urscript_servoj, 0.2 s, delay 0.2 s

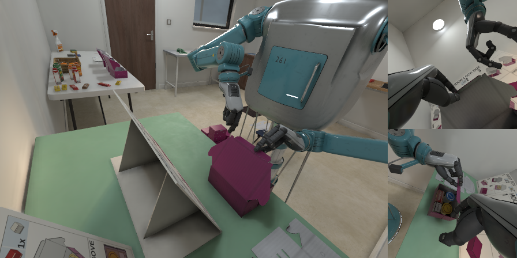R joints 55 25 -67 113 53 -80 13, 376 -20 183, -9 -17 -98, 45 87 -19, 32, tips 15 14 125, 15 79 125, 6 43 74. L joints 13 44 -73 115 -84 -65 114, 400 128 176, 86 -19 -48, -48 3 -88, 0, tips 15 -41 124, 16 -57 126, 6 -45 63. Torso joints 401. Base. Camera 810 326 465, -55 -66 -51, -80 59 10
servoj([0.9585, 0.4360, -1.1712, 1.9681, 0.9264, -1.4042, 0.2294]) # right
rq_move(171) # right
set_thumb([0.015, 0.014, 0.125]) # right
set_index([0.015, 0.079, 0.125]) # right
set_middle([0.006, 0.043, 0.074]) # right
servoj([0.2349, 0.7690, -1.2724, 2.0157, -1.4747, -1.1309, 1.9877]) # left
rq_move(255) # left
set_thumb([0.015, -0.041, 0.124]) # left
set_index([0.016, -0.057, 0.126]) # left
set_middle([0.006, -0.045, 0.063]) # left
set_torso([0.401])
set_base([0.000, 0.000, 0.0000])

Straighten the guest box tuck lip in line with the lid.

rq_move(170) # right
set_index([0.015, 0.078, 0.126]) # right
servoj([0.2361, 0.7681, -1.2717, 2.0135, -1.4737, -1.1305, 1.9884]) # left
rq_move(231) # left
set_thumb([0.015, -0.031, 0.124]) # left
set_index([0.015, -0.067, 0.125]) # left
set_middle([0.006, -0.045, 0.067]) # left
set_base([0.000, 0.000, 0.0001])
